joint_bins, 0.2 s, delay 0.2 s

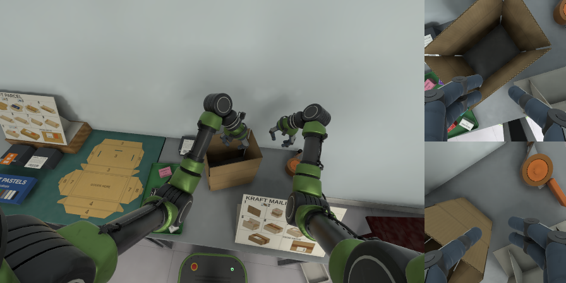R joints 14 27 83 40 -93 111, 651 -291 317, 7 0 -100, -47 -88 -3, 34, tips 0 -26 146, 12 25 146, -12 25 146. L joints -24 28 94 42 -110 102, 562 -65 396, 16 -6 -99, -47 -88 -3, 34, tips 0 26 146, 12 -25 147, -12 -25 147. Torso joints 836. Base. Camera 107 3 1032, 59 3 -81, 6 -100 0

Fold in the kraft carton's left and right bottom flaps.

128 128 129 128 128 128 70 128 128 128 128 128 128 128 128 128 128 128 129 128 128 128 68 128 128 128 128 128 128 128 128 128 128 125 101 149
